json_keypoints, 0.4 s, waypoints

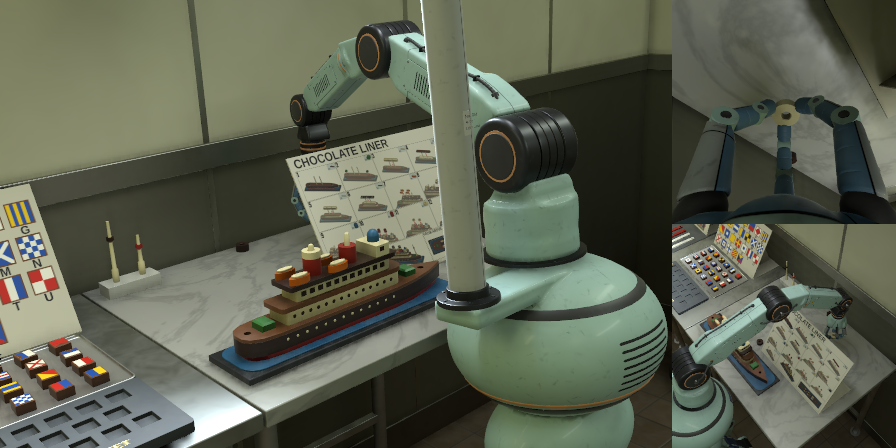R 647 -86 894, 1 0 -100, -28 96 0, 26, tips 0 -19 146, 20 11 146, -18 11 146. Base. Camera -777 988 1430, 75 -59 -30, -63 -77 -6
{"arm": {"points": [646.2, -86.4, 1014.3, 653.5, -108.0, 894.3, 640.6, -64.2, 894.3], "thumb": [0.0, -18.9, 146.3], "index": [19.9, 11.2, 146.1], "middle": [-17.9, 10.6, 146.3]}, "base": [0.0, 0.0, 0.000]}

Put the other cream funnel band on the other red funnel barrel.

{"arm": {"points": [598.2, -39.8, 1160.3, 604.9, -53.7, 1040.3, 591.2, -25.8, 1040.3], "thumb": [0.0, -8.8, 142.3], "index": [6.9, 3.9, 140.3], "middle": [-5.1, 2.2, 139.5]}, "base": [0.0, -0.2, 0.000]}
